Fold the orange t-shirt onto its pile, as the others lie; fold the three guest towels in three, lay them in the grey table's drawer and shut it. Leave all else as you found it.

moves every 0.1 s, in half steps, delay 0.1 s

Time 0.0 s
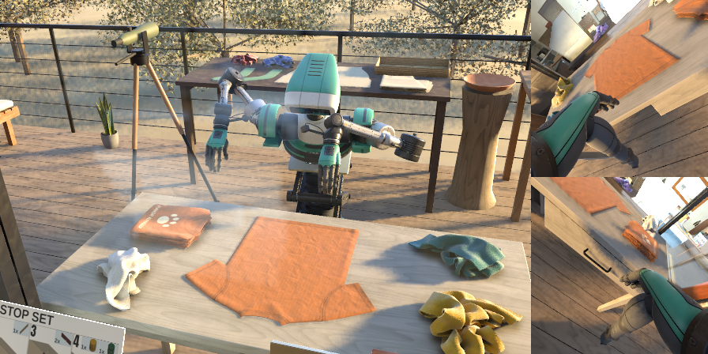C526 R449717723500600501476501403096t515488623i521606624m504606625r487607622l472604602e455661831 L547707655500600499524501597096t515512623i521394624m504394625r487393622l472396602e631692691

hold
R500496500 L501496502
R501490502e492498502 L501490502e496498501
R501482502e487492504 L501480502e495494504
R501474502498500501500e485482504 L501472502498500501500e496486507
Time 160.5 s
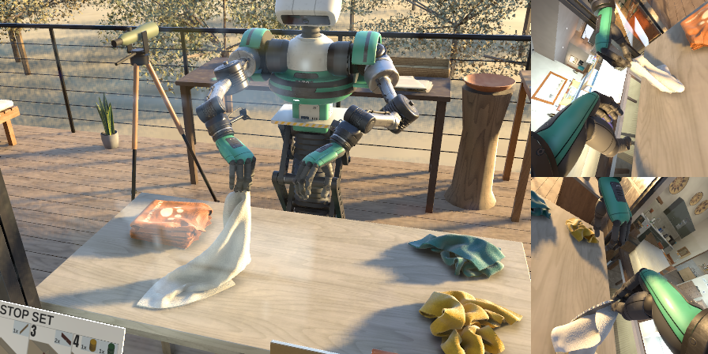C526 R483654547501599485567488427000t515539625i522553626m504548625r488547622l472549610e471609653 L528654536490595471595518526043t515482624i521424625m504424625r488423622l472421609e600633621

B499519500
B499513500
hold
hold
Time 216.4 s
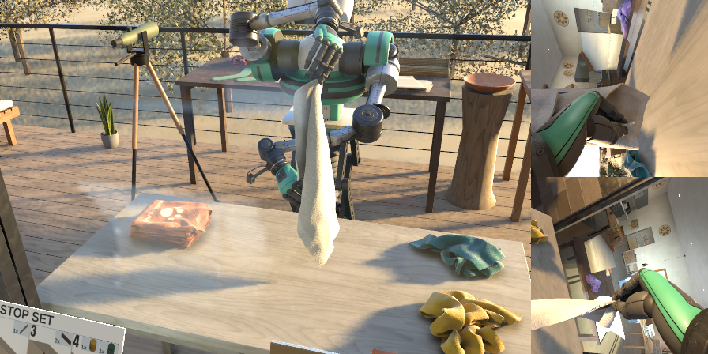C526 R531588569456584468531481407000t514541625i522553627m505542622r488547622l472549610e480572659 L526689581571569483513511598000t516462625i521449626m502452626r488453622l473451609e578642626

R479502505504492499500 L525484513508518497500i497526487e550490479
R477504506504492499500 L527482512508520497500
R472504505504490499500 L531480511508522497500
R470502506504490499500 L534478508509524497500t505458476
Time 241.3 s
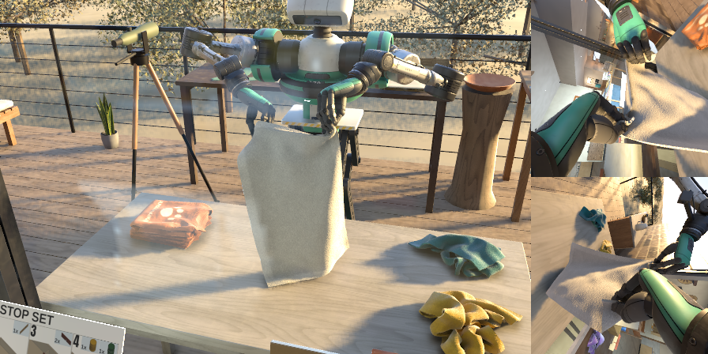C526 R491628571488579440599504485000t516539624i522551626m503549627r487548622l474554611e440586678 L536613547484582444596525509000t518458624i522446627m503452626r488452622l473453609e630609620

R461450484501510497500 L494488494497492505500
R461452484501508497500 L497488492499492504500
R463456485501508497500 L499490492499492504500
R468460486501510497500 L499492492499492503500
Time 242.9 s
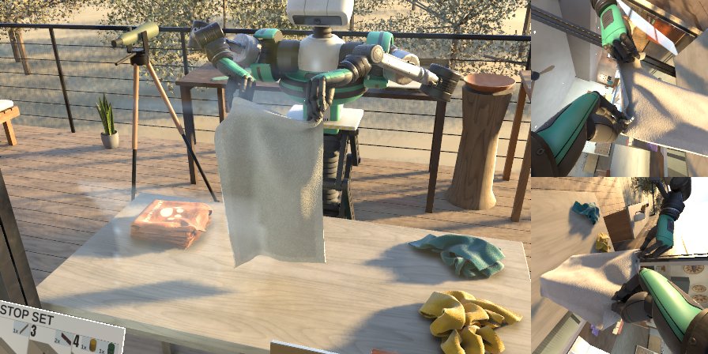C526 R478608564482582446597507479000t516539624i522551626m503549627r487550623l477556611e448580673 L528606547478578442592537515000t518454623i523442628m502452626r488452622l473453609e627609618

hold
hold
hold
hold
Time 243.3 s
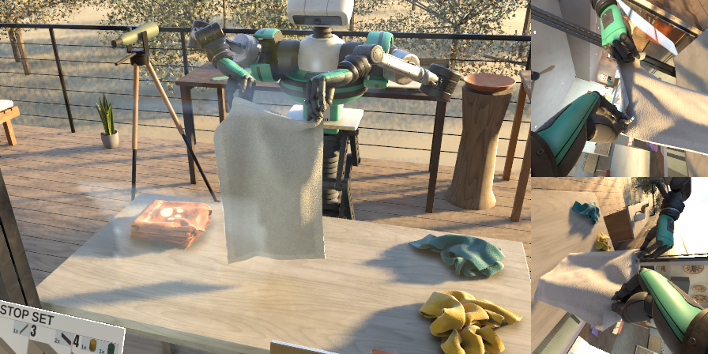C526 R478608564482582446597507479000t516539624i522551626m503549627r487550623l477556611e448580673 L528606547478578442592537515000t518454623i523442628m502452626r488452622l473453609e627609618

hold
hold
hold
hold
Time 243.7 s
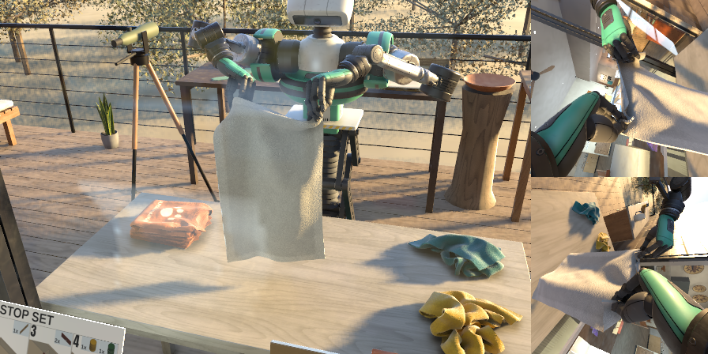C526 R478608564482582446597507479000t516539624i522551626m503549627r487550623l477556611e448580673 L528606547478578442592537515000t518454623i523442628m502452626r488452622l473453609e627609618

R492494494 L508510493
R497494492 L501510496
R502494493 L497510497e497490499
R504494492 L496508499e495492497
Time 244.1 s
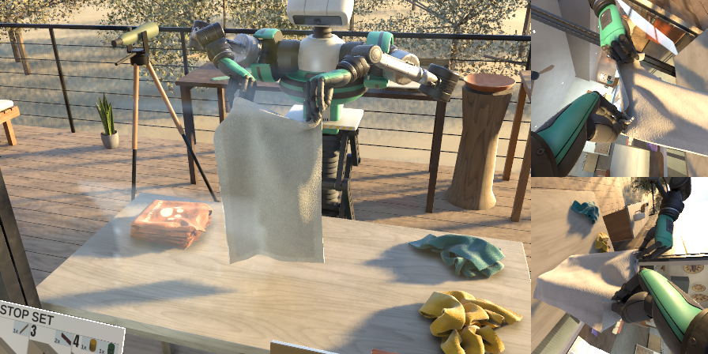C526 R479608563482582446597507478000t516539624i522551626m503549627r487549623l477554611e449580672 L527606547479578441592536516000t518454623i523442628m502452626r488453622l473453609e626609618

R503496495 L500504500e497496499
hold
hold
hold
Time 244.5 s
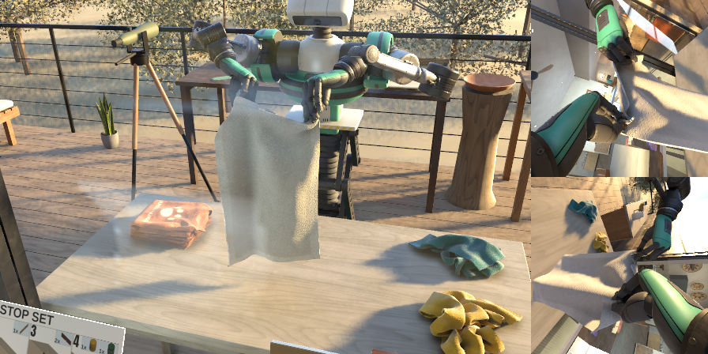C526 R480608563482582446597506477000t516539624i522551626m503549627r487547622l477551610e449580672 L526607547480578441592536516000t518454623i522443628m502452626r488453622l473453609e625607618

hold
hold
hold
hold
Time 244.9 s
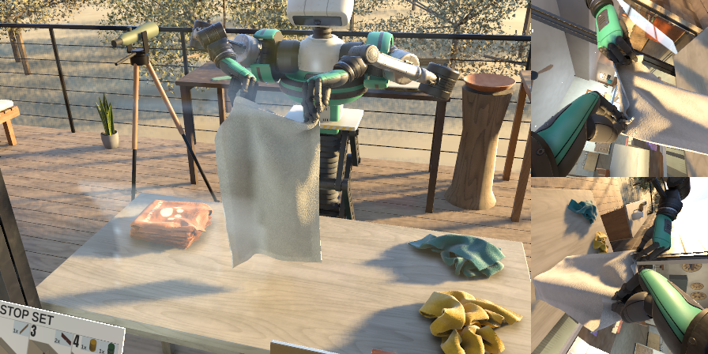C526 R480608563482582446597505477000t516539624i522551626m503549627r487547622l477551610e449580672 L526607547480578441592536516000t518454623i522443628m502452626r488453622l473453609e625607618

hold
hold
hold
hold
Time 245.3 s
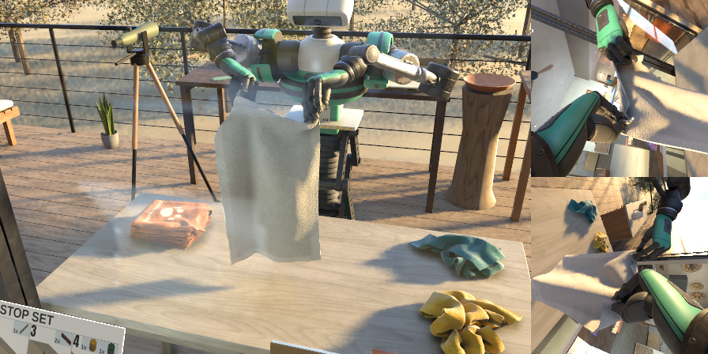C526 R480608563482582446597505477000t516539624i522551626m503549627r487547622l477551610e449580672 L526606547480578441592536516000t518454623i522443628m502452626r488453622l473453609e625607618

hold
hold
hold
hold
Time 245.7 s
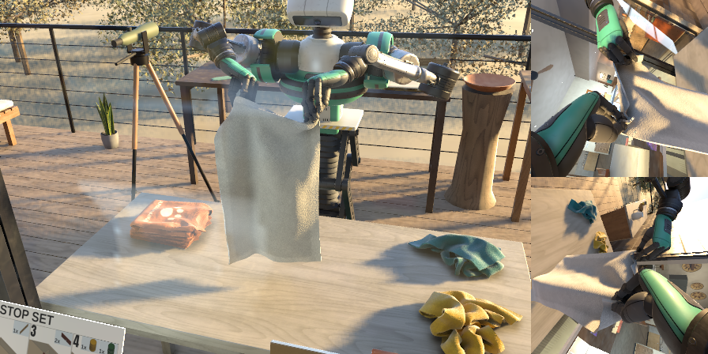C526 R480608563482582446597505477000t516539624i522551626m503549627r487547622l477551610e449580672 L526606547480578441592536516000t518454623i522443628m502452626r488453622l473453609e625607618

hold
hold
hold
hold
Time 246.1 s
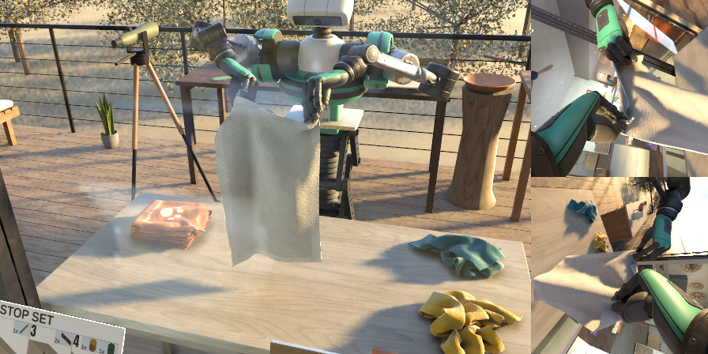C526 R480608563482582446597505477000t516539624i522551626m503549627r487547622l477551610e449580672 L526606547480578441592536516000t518454623i522443628m502452626r488453622l473453609e625607618

hold
hold
hold
hold
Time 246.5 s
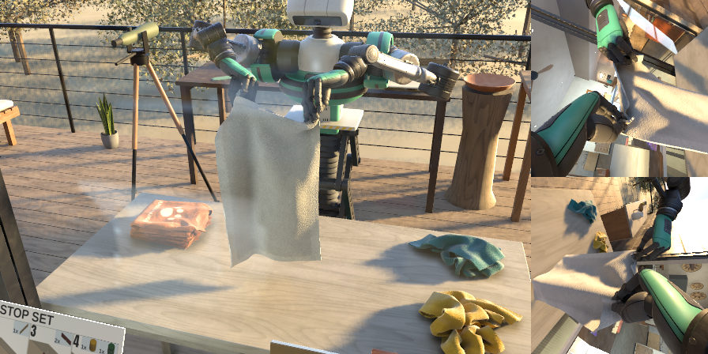C526 R480608563482582446597505477000t516539624i522551626m503549627r487547622l477551610e449580672 L526606547480578441592536516000t518454623i522443628m502452626r488453622l473453609e625607618

hold
hold
hold
hold
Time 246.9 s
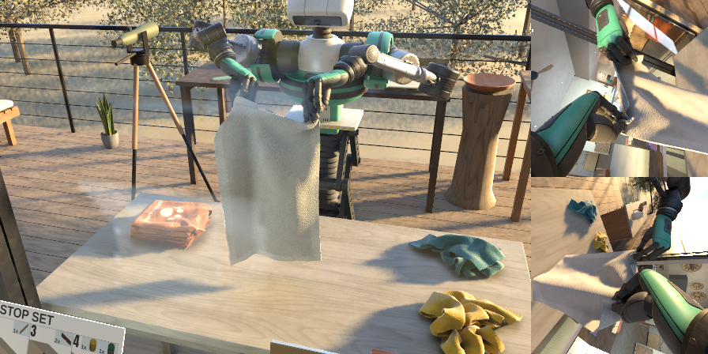C526 R480608563482582446597505477000t516539624i522551626m503549627r487547622l477551610e449580672 L526606547480578441592536516000t518454623i522443628m502452626r488453622l473453609e625607618

hold
hold
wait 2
R497496497500500500500 L505504496503496501500
R497496499499498503500 L505504496503496503500
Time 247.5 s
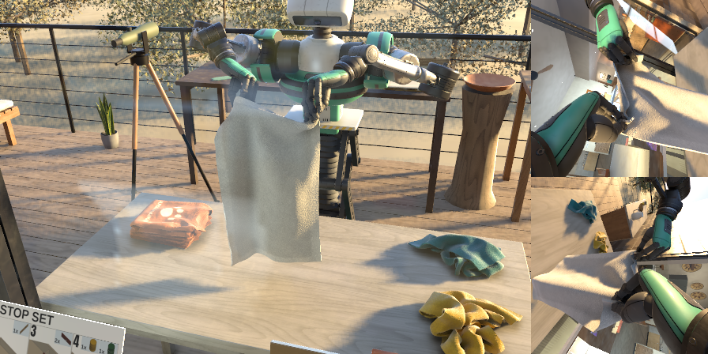C526 R480608563482582446597505477000t516539624i522551626m503549627r487547622l477551610e449580672 L526606547480578441592536516000t518454623i522443628m502452626r488453622l473453609e625607618

R497498499500498506500 L506504498506494504500
R497498499501496508500 L506504498508492506500
R499498498503492509500 L506502498509492508500
R499498498504490511500 L506502498510492509500
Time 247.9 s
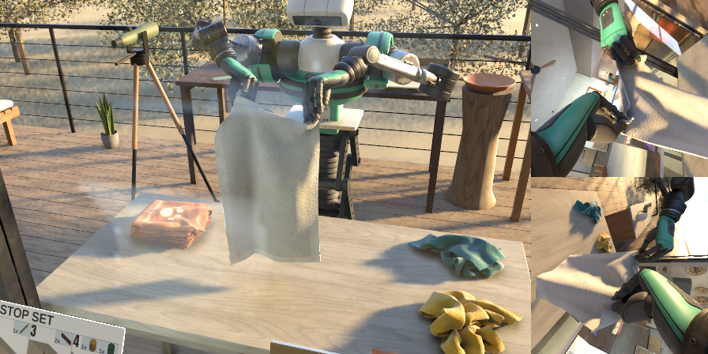C526 R480607563480582446598511481000t516539624i522551626m503549627r487547622l477551610e451579670 L526607547478580444589540522000t518454623i522443628m502452626r488453622l473453609e626608618

R502498499503490516500 L506504498513490513500
R502498499504488518500 L506504498515488514500
R502498499504486520500 L506502498516486516500
R500498500507484521500 L504502499516486518500
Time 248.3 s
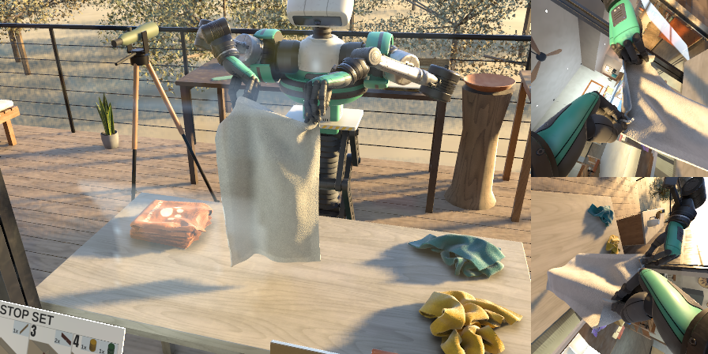C526 R480607563476581447597523491000t516539624i522551626m503549627r487547622l476549609e456578667 L527607547474582450583546532000t518454623i522443627m503453626r488453622l473453609e627610618

R503498501507482521500e534488482 L504502499516486518500
R503498501507482521500 L504500499516486518500
R503496501505484521500 L504500499517486520500t502467479
R503500501507484521500 L502504499517486520500
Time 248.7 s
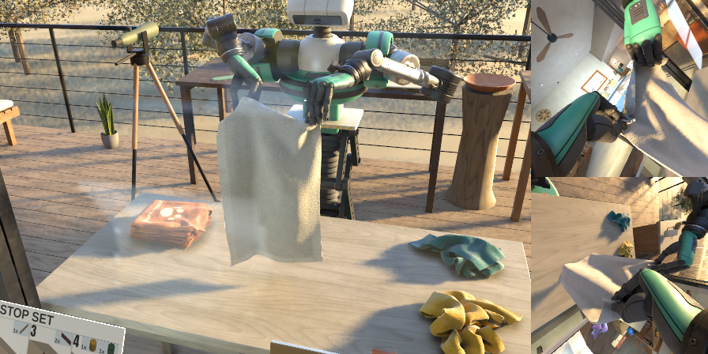C526 R480607563471580447593536504000t516539624i522551626m503549627r487547622l476548609e462576664 L527607547468584456574551544000t519454623i522444627m503453625r488453622l473453609e628610619

R502498499508484523500 L502500499516486518500
R503500501508482523500 L502500499516486518500
R503500501505482521500 L503500501517486520500
R501498502505484521500 L503498501517486520500
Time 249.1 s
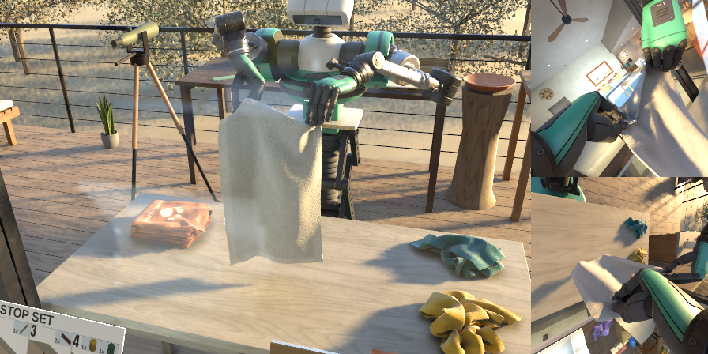C526 R480607563464577447583552519000t516539624i522551626m503549627r487547622l475548609e471576660 L527608547459584464560555559000t519454623i522444627m503454625r488453622l473453609e629613619

R501498502508484523500 L503498501516486518500
R501500504508482523500 L503500501516486518500
R501500502508482523500 L504500499517486520500
R499498503507482521500 L504500499517486520500
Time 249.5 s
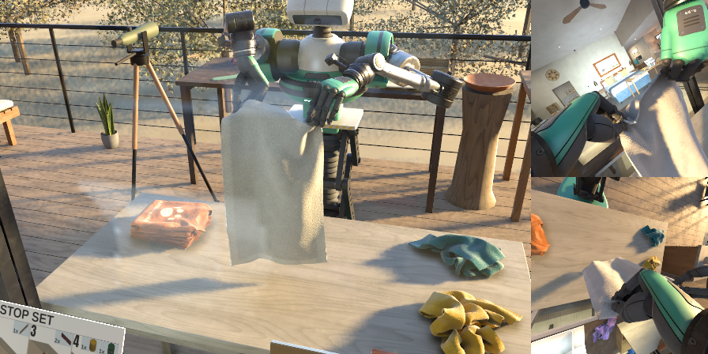C526 R480607563460574446572562531000t516539624i522551626m503549627r487547622l474548609e477577658 L527607547452582469547554570000t519454623i522444627m503454625r488453622l473453609e629614620

R499500503507484521500 L506500500516486518500
R497500503508484523500 L506502500516486518500
R497500503506482523500 L504500501515488520500
R499500504505482521500 L506500500515488518500
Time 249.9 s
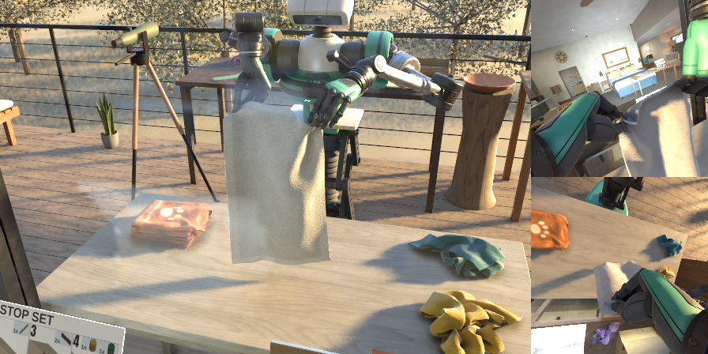C526 R480607563455570444557570543000t516540624i522551626m503549627r487547622l474547609e484578656 L528608547443578474532550580000t518454623i522444627m503454625r488453622l473453609e630617620

R497500505507484521500e507508496 L506500498516488518500
R497500503506486519500 L504500499514488516500
R496500501506488517500 L504502499513488515500
R497498503505488515500 L504500501511490513500
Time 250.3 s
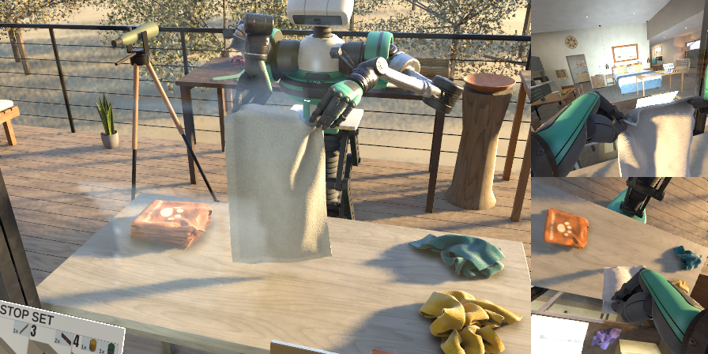C526 R479607564452565441538576553000t516540624i522551626m503549626r487547622l473547609e485579655 L529608547434572477517543589000t518454623i522444627m503454625r488453622l473453609e631620621

R499498503504490511500 L504498501510492509500e505498503
R499498503503492509500e497506499 L503500501507494508500
R499498503503494508500 L501500502506496506500
R499502503502496506500 L500500500504498505500
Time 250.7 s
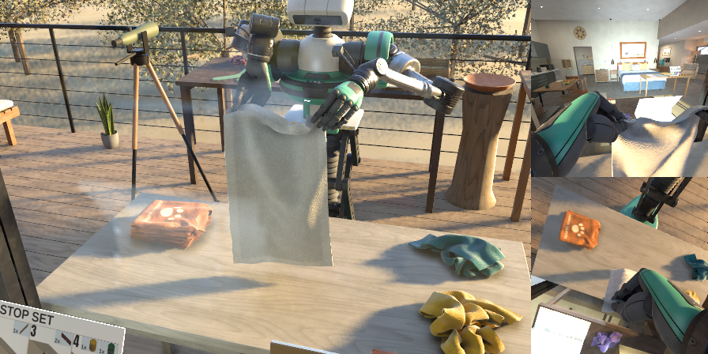C526 R478607564451563439528577557000t516540624i522551626m503549626r487547622l473547609e485579655 L530608547431568478509539592000t518454623i522444627m503454625r488453622l473453609e632620622

R500500500
hold
hold
hold
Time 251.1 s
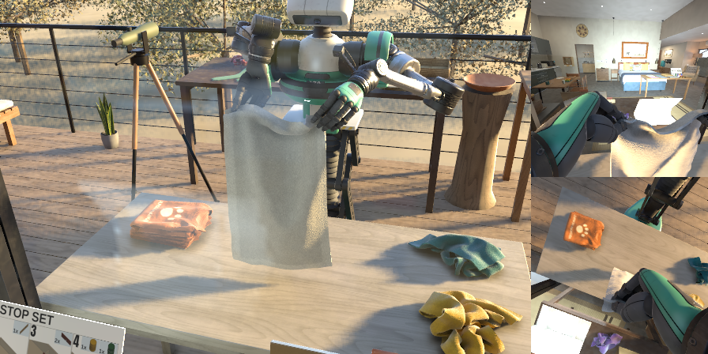C526 R478607564451562439525577558000t516540624i522551626m503549626r487547622l473547609e485579655 L529608547429567478507537592000t518454623i522444627m503454625r488453622l473453609e632620622

L501500502
hold
hold
hold
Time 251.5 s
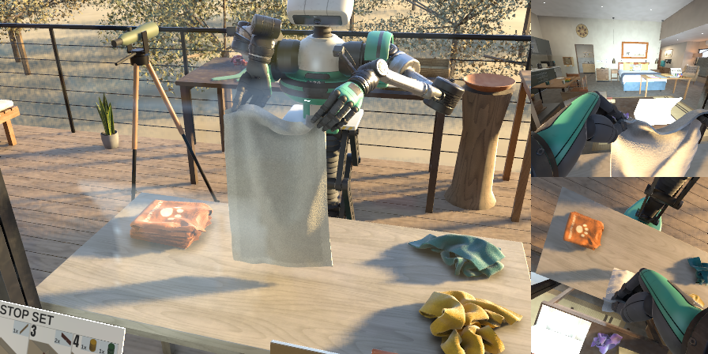C526 R478607564451562439525577558000t516540624i522551626m503549626r487547622l473547609e485579655 L530608547429567478507538592000t518454623i522444627m503454625r488453622l473453609e632620622

hold
hold
hold
hold
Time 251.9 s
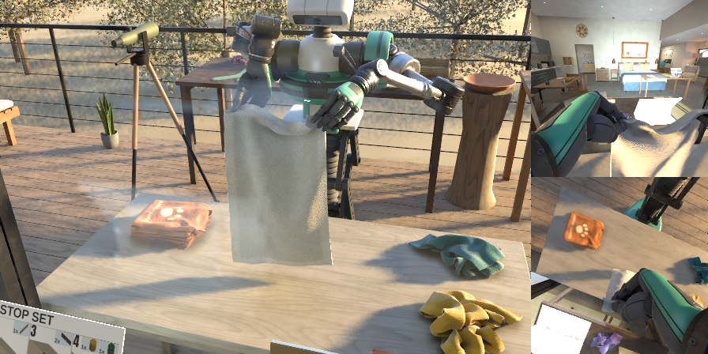C526 R478607564451562439525577558000t516540624i522551626m503549626r487547622l473547609e485579655 L530608547429567478507538592000t518454623i522444627m503454625r488453622l473453609e632620622

hold
hold
hold
hold
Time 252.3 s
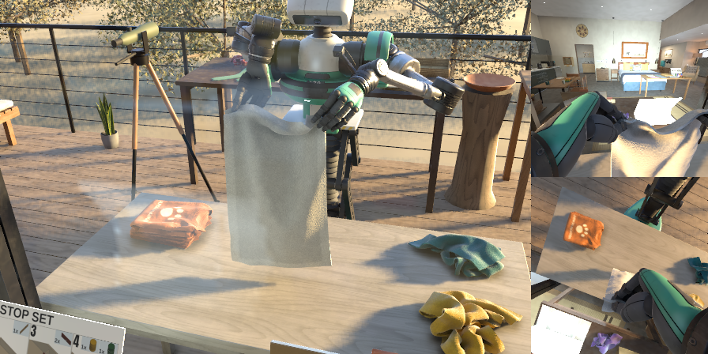C526 R478607564451562439525577558000t516540624i522551626m503549626r487547622l473547609e485579655 L530608547429567478507538592000t518454623i522444627m503454625r488453622l473453609e632620622

hold
hold
hold
hold
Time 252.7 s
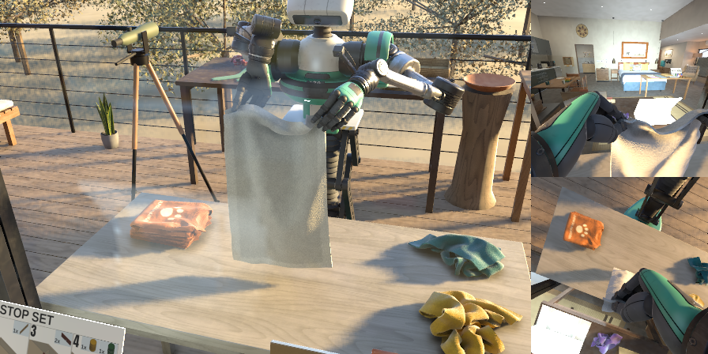C526 R478607564451562439525577558000t516540624i522551626m503549626r487547622l473547609e485579655 L530608547429567478507538592000t518454623i522444627m503454625r488453622l473453609e632620622

hold
hold
hold
hold
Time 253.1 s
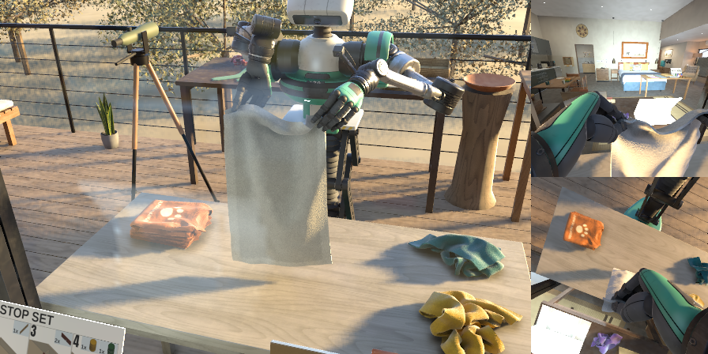C526 R478607564451562439525577558000t516540624i522551626m503549626r487547622l473547609e485579655 L530608547429567478507538592000t518454623i522444627m503454625r488453622l473453609e632620622

hold
hold
hold
hold
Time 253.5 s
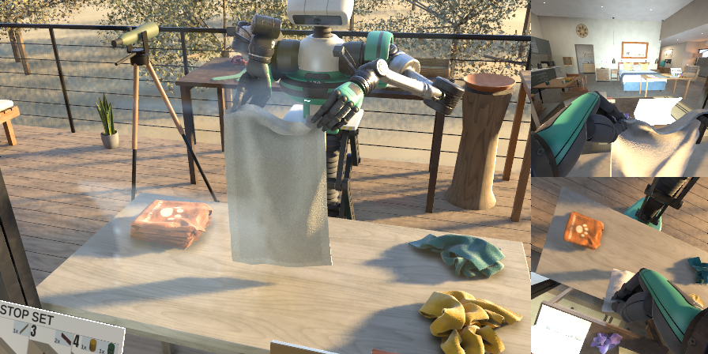C526 R478607564451562439525577558000t516540624i522551626m503549626r487547622l473547609e485579655 L530608547429567478507538592000t518454623i522444627m503454625r488453622l473453609e632620622

hold
hold
hold
hold
